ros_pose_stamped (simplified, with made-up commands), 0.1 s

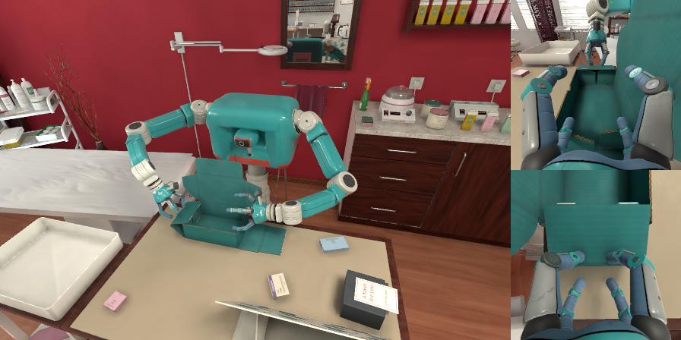R 503 -179 77, -2 48 -88, 74 -59 -34, 49, tips 0 -31 122, 28 0 121, 0 32 123, -32 0 123. L 491 88 132, 6 -98 -18, -70 -17 69, 107, tips 0 60 123, 59 0 124, 0 -61 123, -60 0 123. Base. Camera 1163 422 817, -78 -29 -56, -32 95 -4
right_pose: {position: {x: 0.5033, y: -0.1785, z: 0.0774}, orientation: {x: -0.886, y: -0.393, z: -0.089, w: 0.229}}
right_gripper: {position: 0.0491}
right_thumb: {thumb_x: 0.0000, thumb_y: -0.0306, thumb_z: 0.1223}
right_index: {index_x: 0.0283, index_y: 0.0000, index_z: 0.1214}
right_middle: {middle_x: 0.0000, middle_y: 0.0319, middle_z: 0.1231}
right_ring: {ring_x: -0.0320, ring_y: 0.0000, ring_z: 0.1234}
left_pose: {position: {x: 0.4906, y: 0.0883, z: 0.1325}, orientation: {x: 0.717, y: -0.273, z: 0.264, w: 0.585}}
left_gripper: {position: 0.1070}
left_thumb: {thumb_x: 0.0000, thumb_y: 0.0596, thumb_z: 0.1229}
left_index: {index_x: 0.0590, index_y: 0.0000, index_z: 0.1236}
left_middle: {middle_x: 0.0000, middle_y: -0.0608, middle_z: 0.1234}
left_ring: {ring_x: -0.0598, ring_y: 0.0000, ring_z: 0.1232}
base: {forward: 0.0000, left: 0.0000, turn_left: 0.000}

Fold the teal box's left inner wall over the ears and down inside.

right_pose: {position: {x: 0.5017, y: -0.1675, z: 0.0601}, orientation: {x: -0.887, y: -0.395, z: -0.080, w: 0.226}}
right_gripper: {position: 0.0504}
right_thumb: {thumb_x: 0.0000, thumb_y: -0.0321, thumb_z: 0.1232}
right_index: {index_x: 0.0343, index_y: 0.0000, index_z: 0.1243}
right_middle: {middle_x: 0.0000, middle_y: 0.0318, middle_z: 0.1231}
right_ring: {ring_x: -0.0320, ring_y: 0.0000, ring_z: 0.1237}
left_pose: {position: {x: 0.4907, y: 0.0896, z: 0.1206}, orientation: {x: 0.719, y: -0.268, z: 0.257, w: 0.588}}
left_gripper: {position: 0.1191}
left_thumb: {thumb_x: 0.0000, thumb_y: 0.0597, thumb_z: 0.1229}
left_index: {index_x: 0.0586, index_y: 0.0000, index_z: 0.1235}
left_middle: {middle_x: 0.0000, middle_y: -0.0727, middle_z: 0.1194}
left_ring: {ring_x: -0.0693, ring_y: 0.0000, ring_z: 0.1204}
